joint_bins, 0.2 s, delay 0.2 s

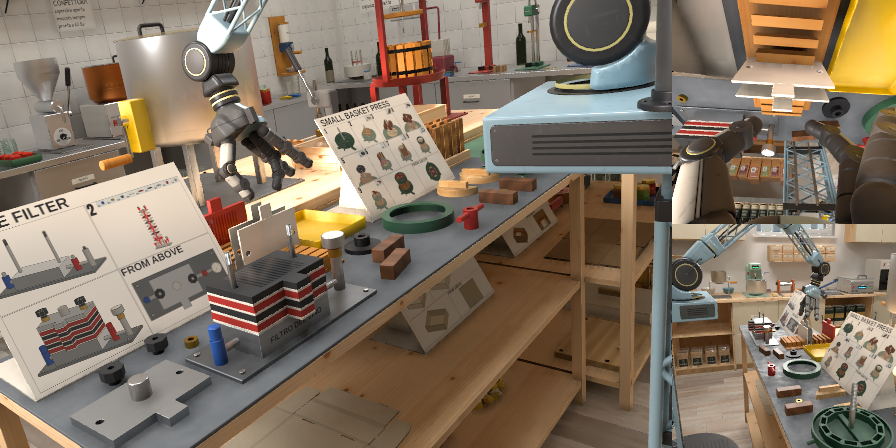R joints -5 46 2 90 4 63 102, 703 102 188, -34 5 -94, -12 -99 -1, 58, tips 0 -42 175, 30 122 160, 0 39 178, -30 123 159. Torso joints 659. Base. Camera -110 1036 472, 54 -79 -30, -84 -52 -13

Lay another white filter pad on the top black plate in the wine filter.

128 128 128 128 128 128 128 97 128 128 128 128 128 128 128 128 128 128 128 128 128 128 128 128
